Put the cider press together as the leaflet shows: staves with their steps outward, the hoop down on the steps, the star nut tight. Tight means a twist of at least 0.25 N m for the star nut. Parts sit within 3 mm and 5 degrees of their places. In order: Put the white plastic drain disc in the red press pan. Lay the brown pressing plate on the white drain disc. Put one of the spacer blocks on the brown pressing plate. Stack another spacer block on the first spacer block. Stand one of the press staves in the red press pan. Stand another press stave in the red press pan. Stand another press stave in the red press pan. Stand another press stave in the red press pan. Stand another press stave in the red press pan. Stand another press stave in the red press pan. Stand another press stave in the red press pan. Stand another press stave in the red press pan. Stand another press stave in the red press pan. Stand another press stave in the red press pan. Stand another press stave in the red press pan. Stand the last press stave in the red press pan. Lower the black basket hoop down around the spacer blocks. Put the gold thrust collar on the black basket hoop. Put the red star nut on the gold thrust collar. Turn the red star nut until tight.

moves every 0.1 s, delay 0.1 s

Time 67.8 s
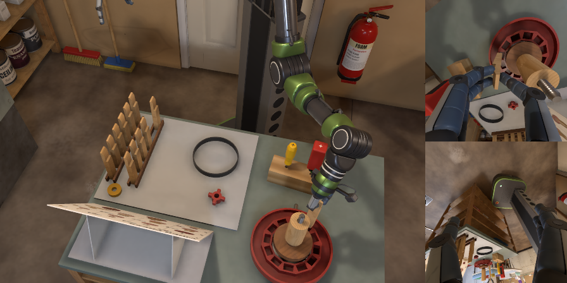C553 R401752608529595489567488573126t500425646i512574647m488574647e478724617 L574757391505600507432508427006t500512645i512489646m488489646e558714481

hold
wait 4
L500498502
hold
hold
L500499502
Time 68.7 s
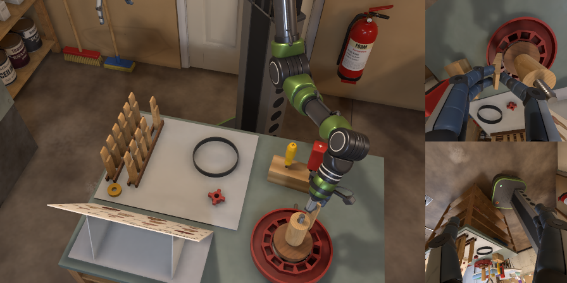C553 R401752608529595489567488573126t500425646i512574647m488574647e478724617 L574757391506600506432508427006t500512645i512489646m488489646e558714481

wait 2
L500500501
L500501500500500499500
L500503500
L500504500501500499500
L500505501
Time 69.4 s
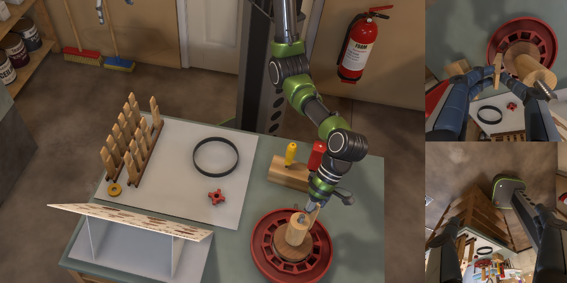C553 R401752608529595489567488573126t500425646i512574647m488574647e478724617 L574759390507600507432509428006t500512645i512489646m488489646e558714481

L500506501
L501506502499500500500
L501506502498500501500
L501505502496500503500
L501505502493500506500
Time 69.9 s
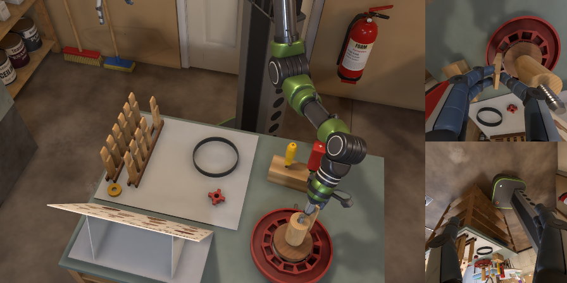C553 R401752608529595489567488573126t500425646i512574647m488574647e478724617 L574761390506600505432508427006t500512645i512489646m488489646e558715482

L502506503491500508500
L502506503491500509500
L502506503492500508500
L501506502493500507500
L500505502t500494498i500505498m500504499
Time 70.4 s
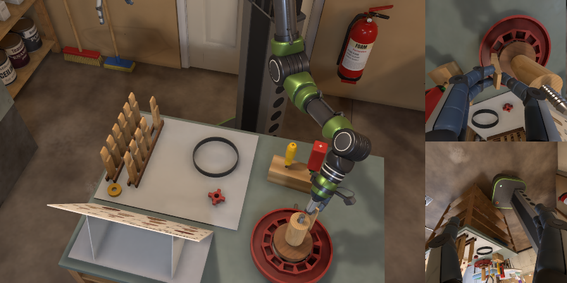C553 R401752608529595489567488573126t500425646i512574647m488574647e478724617 L574764391494600493432491427006t500513645i512490646m488490646e559717487

L501503502t500499500i500500501m500500501
L501500502499500501500t500501499i500498500m500498500
Lt500502499i500497500m500497500
Lt500503499i500496499m500496499
Lt500504500i500494500m500495500
